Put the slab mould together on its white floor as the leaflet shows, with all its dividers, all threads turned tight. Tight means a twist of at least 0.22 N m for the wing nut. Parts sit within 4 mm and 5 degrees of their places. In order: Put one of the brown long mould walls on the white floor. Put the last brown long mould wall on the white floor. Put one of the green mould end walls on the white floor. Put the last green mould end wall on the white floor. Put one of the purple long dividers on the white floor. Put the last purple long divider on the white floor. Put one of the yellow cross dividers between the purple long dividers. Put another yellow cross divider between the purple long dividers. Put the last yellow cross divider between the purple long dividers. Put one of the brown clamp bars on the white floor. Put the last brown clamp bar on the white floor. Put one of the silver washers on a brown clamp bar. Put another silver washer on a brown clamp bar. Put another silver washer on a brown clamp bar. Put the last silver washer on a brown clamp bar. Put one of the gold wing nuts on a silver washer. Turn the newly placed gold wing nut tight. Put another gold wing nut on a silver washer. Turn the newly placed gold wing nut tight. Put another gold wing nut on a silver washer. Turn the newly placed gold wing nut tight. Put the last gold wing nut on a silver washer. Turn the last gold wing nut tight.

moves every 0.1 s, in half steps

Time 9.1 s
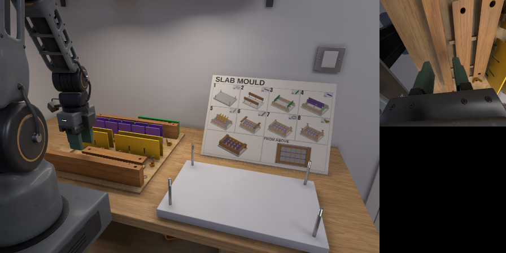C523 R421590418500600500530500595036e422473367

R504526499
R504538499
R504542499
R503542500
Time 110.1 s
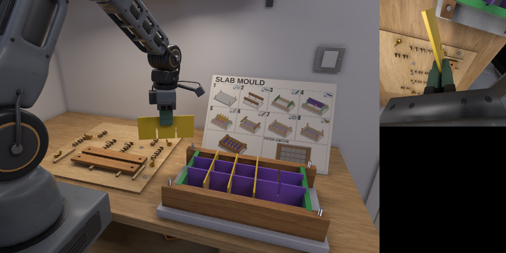C523 R482577429500600501513501401003e444478372

R586454446499462499500
R587458448500462500500
R586468446500462500500
R588476445499462499500
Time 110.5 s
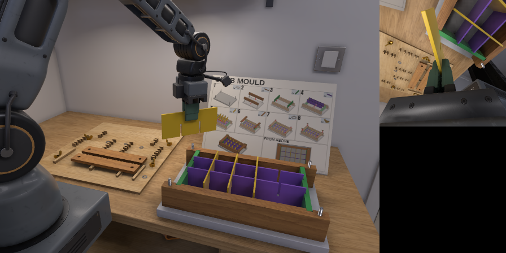C523 R500568418499600501539501408003e448477366

R586488446499462499500
R585496447500462500500
R587504448500462500500
R586510446499462499500
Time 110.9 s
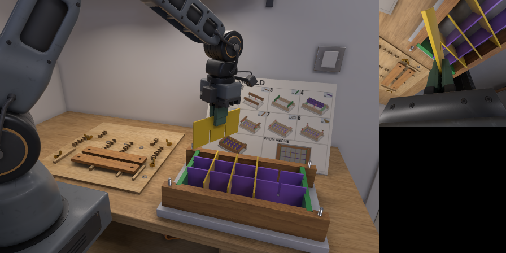C523 R521567405499600501566501425003e456480364

R586516446499462499500
R586520446499460499500
R586522446500462500500
R586524446500462500500
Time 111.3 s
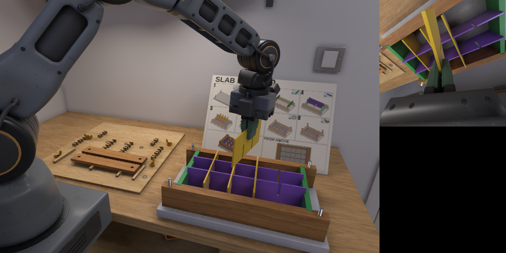C523 R539571394499600500584501446003e468486362

R585522447500462497500
R582522450500464497500
R564524461500472500500
R544526474500480500500
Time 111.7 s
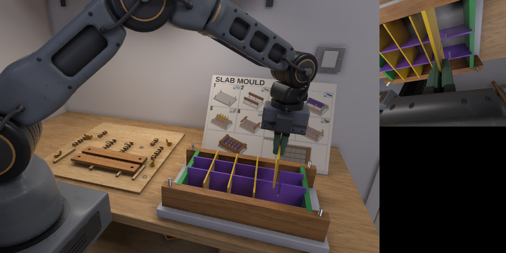C523 R555576384499600500594501467003e479495360

R520516487
R507504496500496497500
hold
hold
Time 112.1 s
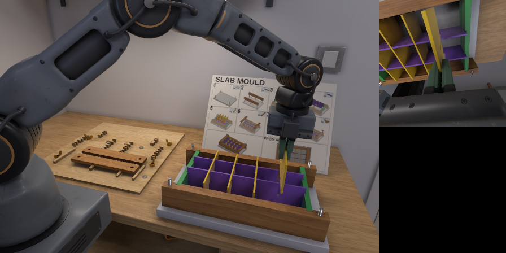C523 R556577383500600501595500470003e481497359

R499508501
R499518501
R500524500
R500526500
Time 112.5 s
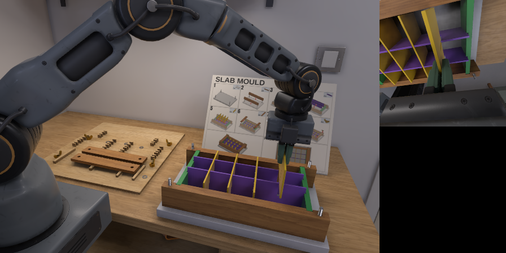C523 R556581383500600501595500470003e482498360

R500538500
R500554500
R500560500
R500558500
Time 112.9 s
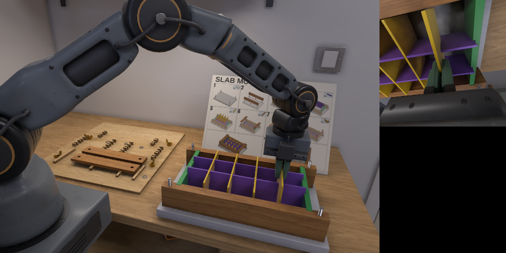C523 R556592383500600500595500470003e485503360

R500548500500498500500
R499536501
R500518500
hold
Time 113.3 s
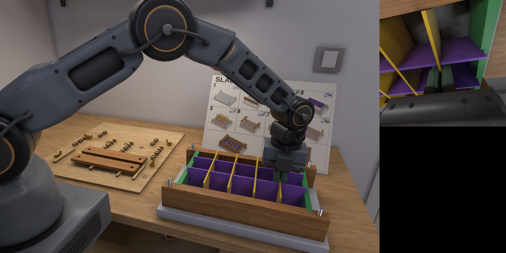C523 R556598383500600500596500471003e487506361

hold
R500502500500500500513
hold
hold
R500500500
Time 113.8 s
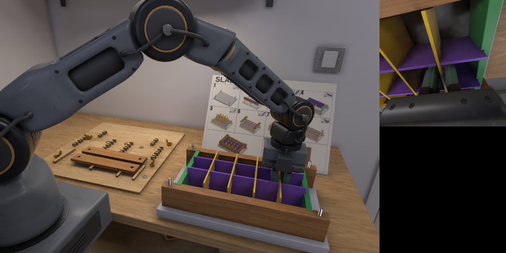C523 R556599383500600500596500471016e487506361

hold
hold
R500486500
R500464500
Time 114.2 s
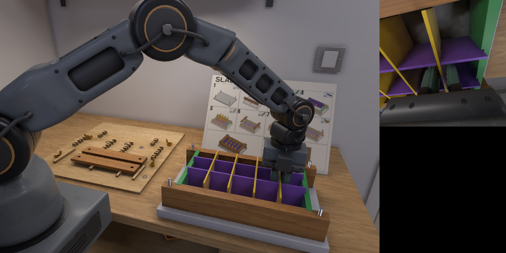C523 R556599383500600500596500471016e487506361

R490444504500504500528
R471438510500510500500
R445452520500520500500
R419478530499530501500
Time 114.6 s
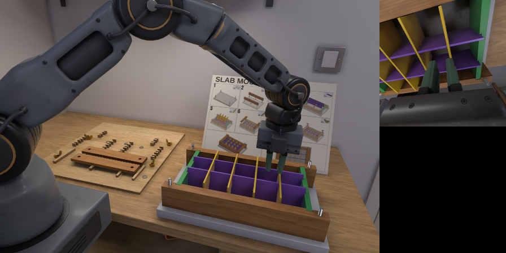C523 R550587385500600500593500463016e480497361

R405500535499534501500
R400506539500536500500
R398504539500536500500
R399504538500536503500
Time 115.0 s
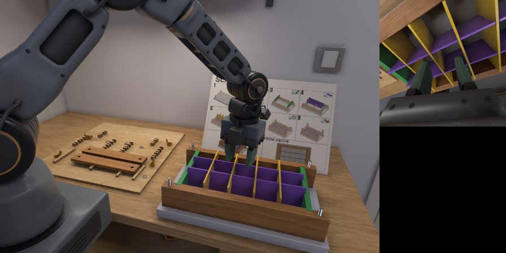C523 R530587393500600500581500441044e469487363

R401506536500536503500
R399506538501536501500
R399506538500536500500
R399506538499536501500
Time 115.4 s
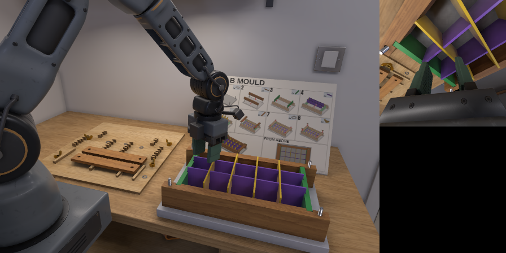C523 R508588400500600500562500422044e458481365

R399506538500536503500
R401506536501536501500
R399506538501536501500
R398506539501536501500
